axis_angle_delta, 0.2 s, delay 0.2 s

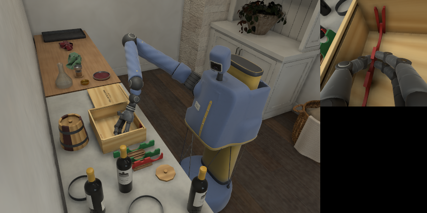R 710 -102 46, 54 32 -78, 20 -95 -25, 3, tips 0 -14 177, 15 12 176, -15 11 176. Base. Camera 1026 991 1101, -39 -71 -59, -89 45 5

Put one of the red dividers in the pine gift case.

position: 0.0 0.0 -0.1; rotation: 0.68 0.23 0.70 0.4; gripper: 0.8; thumb: 0.0 -0.3 0.0; index: 0.0 0.3 0.0; middle: 0.0 0.3 0.0
base: 0.0 0.0 0.0
